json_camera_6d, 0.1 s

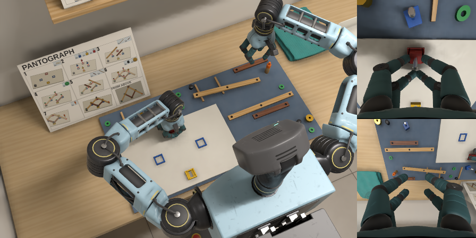R 263 -218 1348, 1 44 90, -92 35 -16, 32, tips 19 -24 131, 19 24 131, -19 24 131, -19 -24 131. L -23 46 1512, 1 44 90, 92 -35 16, 19, tips 19 16 130, 19 -19 131, -19 -5 130, -19 6 130. Base. Camera 2242, -1 -44 -90
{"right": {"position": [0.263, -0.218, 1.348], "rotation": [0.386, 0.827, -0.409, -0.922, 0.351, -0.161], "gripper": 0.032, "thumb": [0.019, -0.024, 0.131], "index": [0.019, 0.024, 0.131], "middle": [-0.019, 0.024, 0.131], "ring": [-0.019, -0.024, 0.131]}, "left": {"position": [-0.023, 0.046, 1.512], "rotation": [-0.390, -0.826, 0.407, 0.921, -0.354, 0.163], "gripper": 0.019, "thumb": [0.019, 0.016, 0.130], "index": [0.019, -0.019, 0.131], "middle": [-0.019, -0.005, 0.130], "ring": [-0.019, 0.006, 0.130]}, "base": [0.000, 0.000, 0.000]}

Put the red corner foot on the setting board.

{"right": {"position": [0.263, -0.218, 1.348], "rotation": [0.386, 0.827, -0.410, -0.922, 0.351, -0.160], "gripper": 0.032, "thumb": [0.019, -0.024, 0.131], "index": [0.019, 0.024, 0.131], "middle": [-0.019, 0.024, 0.131], "ring": [-0.019, -0.024, 0.131]}, "left": {"position": [-0.023, 0.046, 1.512], "rotation": [-0.390, -0.826, 0.407, 0.921, -0.354, 0.163], "gripper": 0.004, "thumb": [0.019, 0.013, 0.130], "index": [0.019, -0.014, 0.129], "middle": [-0.019, -0.001, 0.128], "ring": [-0.019, 0.003, 0.128]}, "base": [0.000, 0.000, 0.000]}
